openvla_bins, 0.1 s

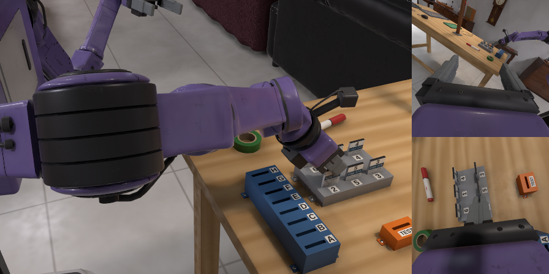R 230 49 746, 62 45 64, 37 56 -74, 3. L -111 -344 1130, 73 45 -50, -65 24 -72, 94. Camera 547, 1 -81 -58

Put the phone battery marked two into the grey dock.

128 129 129 127 128 128 1 128 128 128 128 128 128 255
